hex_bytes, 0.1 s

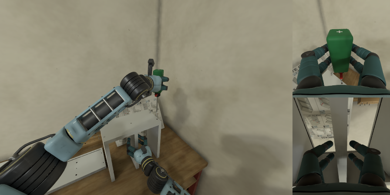R -66 459 453, -50 -2 87, -87 -4 -50, 38, tips 18 -27 131, 19 27 131, -19 27 131, -19 -27 131. L 59 146 514, 42 18 89, 90 2 -43, 34, tips 20 22 129, 19 -28 131, -19 -27 130, -19 23 130. Base. Head -10 24. Camera 643, 0 41 91, 100 0 0

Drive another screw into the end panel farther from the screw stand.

7FC7FE75E800800800A918008008008008008008008008008008008007CF80680C800800800D36800800800800800800800800800800800800800800800800800
